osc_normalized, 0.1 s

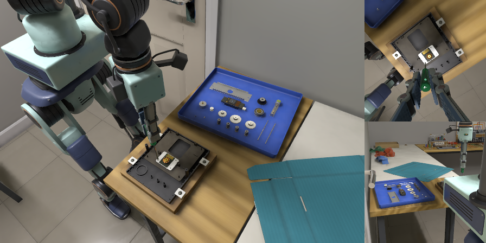R 432 -99 161, 0 -1 -100, 91 -41 1, 16. Base. Camera 701 -335 585, -39 52 -75, 84 54 -6

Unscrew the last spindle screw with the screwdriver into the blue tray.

[0.000, 0.000, 0.000, -0.002, 0.000, 0.351, 1.00, 0.000, 0.000, 0.000]
